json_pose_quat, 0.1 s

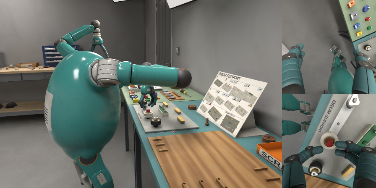R 329 -47 73, 2 2 -100, 97 22 3, 26, tips 0 -22 129, 12 22 130, -12 21 131. L 249 542 349, 5 2 -100, 65 -76 2, 126, tips 0 75 145, 12 -74 147, -12 -74 147. Base. Camera -327 -1130 469, 48 85 -24, 87 -50 -2
{"right": {"position": [0.329, -0.047, 0.073], "rotation": [0.003, 0.623, 0.782, 0.014], "gripper": 0.026, "thumb": [0.000, -0.022, 0.129], "index": [0.012, 0.022, 0.130], "middle": [-0.012, 0.021, 0.131]}, "left": {"position": [0.249, 0.542, 0.349], "rotation": [0.000, 0.938, 0.344, 0.027], "gripper": 0.126, "thumb": [0.000, 0.075, 0.145], "index": [0.012, -0.074, 0.147], "middle": [-0.012, -0.074, 0.147]}, "base": [0.000, 0.000, 0.000]}

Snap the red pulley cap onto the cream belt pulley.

{"right": {"position": [0.327, -0.048, 0.114], "rotation": [0.002, 0.623, 0.782, 0.014], "gripper": 0.031, "thumb": [0.000, -0.026, 0.129], "index": [0.012, 0.026, 0.131], "middle": [-0.012, 0.025, 0.131]}, "left": {"position": [0.249, 0.542, 0.348]}}
